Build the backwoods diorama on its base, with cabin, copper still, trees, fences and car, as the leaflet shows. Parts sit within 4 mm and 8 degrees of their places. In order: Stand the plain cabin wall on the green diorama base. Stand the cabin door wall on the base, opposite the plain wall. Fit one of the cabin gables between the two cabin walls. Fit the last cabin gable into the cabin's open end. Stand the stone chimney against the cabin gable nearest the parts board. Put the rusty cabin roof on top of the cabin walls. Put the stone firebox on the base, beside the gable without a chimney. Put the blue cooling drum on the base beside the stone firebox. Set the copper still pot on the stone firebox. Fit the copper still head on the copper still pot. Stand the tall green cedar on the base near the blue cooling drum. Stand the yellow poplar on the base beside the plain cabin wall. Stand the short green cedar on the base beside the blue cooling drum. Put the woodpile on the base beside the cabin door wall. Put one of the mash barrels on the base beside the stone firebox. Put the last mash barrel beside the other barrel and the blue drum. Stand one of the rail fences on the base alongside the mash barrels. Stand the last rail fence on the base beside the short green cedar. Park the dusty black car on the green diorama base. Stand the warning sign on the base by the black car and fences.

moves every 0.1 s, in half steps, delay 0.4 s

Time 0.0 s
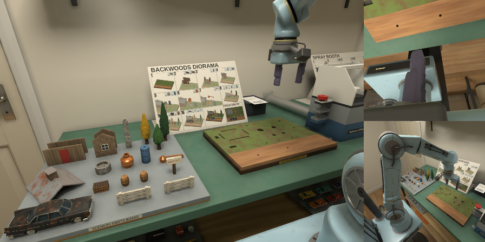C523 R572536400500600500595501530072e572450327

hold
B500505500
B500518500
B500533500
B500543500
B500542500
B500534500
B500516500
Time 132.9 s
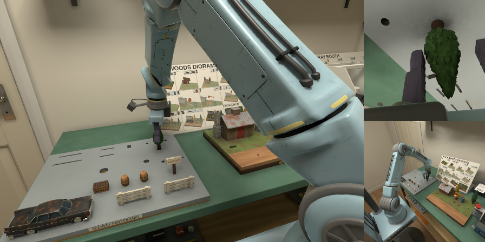C523 R475577401494600499504499400049e500475342

hold
R500500500498500500497
hold
hold
R500500500502500500496
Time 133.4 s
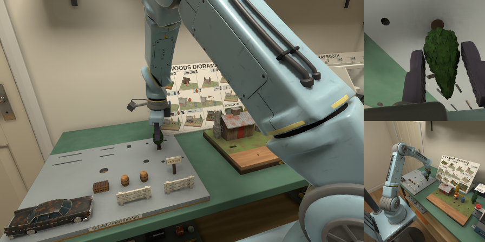C523 R475577401494600500504500400034e500475341

R500500500502500500508
hold
R500498500
R500484500
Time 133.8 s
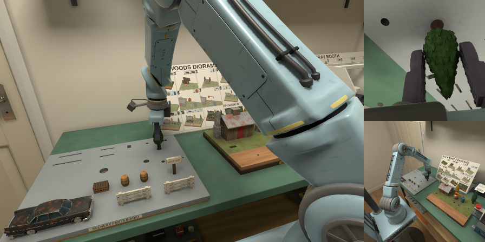C523 R475577401494600499504499400034e500475342

R502468500
R518450504e526476491
R537440509
R560434514
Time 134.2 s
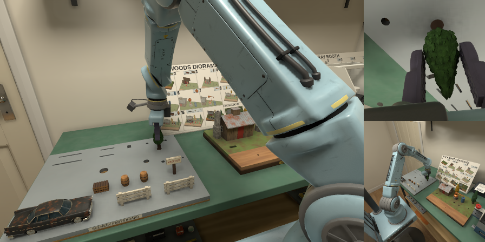C523 R475577401494600500504500400034e500475341

R574436517
R584442519
R586446519500498498500
R588446520
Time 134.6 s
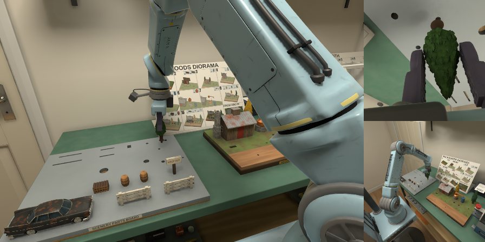C523 R479567402494600500504500400034e505470339

R589446522
R586450521
R586450519
R592458520
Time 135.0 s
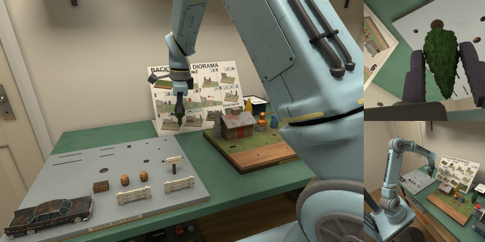C523 R497554406494600500505500400034e516463337

R595470523
R597484524
R598496522
R601502524
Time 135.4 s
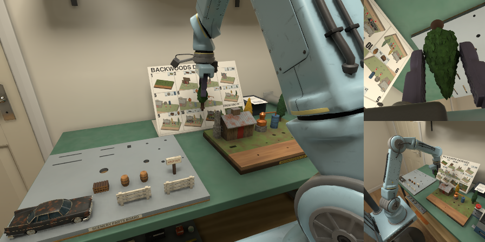C523 R516542411494600500506500400034e526459336

R601504524502498500500
R600512522
R600520522
R599528524
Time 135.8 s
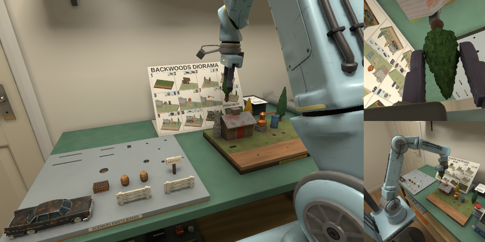C523 R537538416494600500506500400034e534459339

R599530524
R598530522
R598530522
R594532521
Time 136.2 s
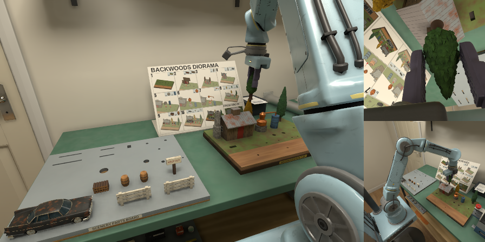C523 R559540421494600501507501400034e542462346

R593538523
R586552521502498500500
R574564517
R560566514
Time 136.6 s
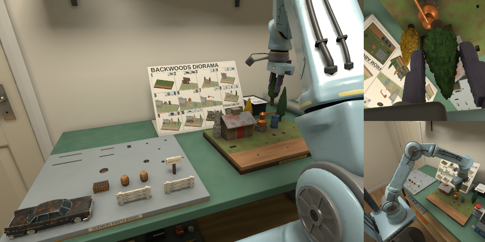C523 R581547426494600501507501400034e552469355

R549564512
R529552506
R514538503
R502518500
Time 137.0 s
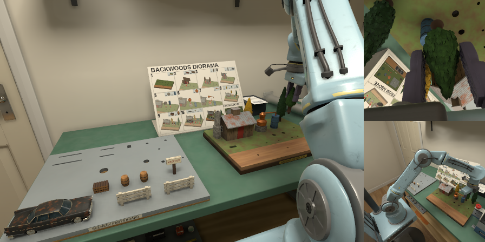C523 R600558430493600501507502400034e563478365

hold
hold
hold
R500504500498500502500
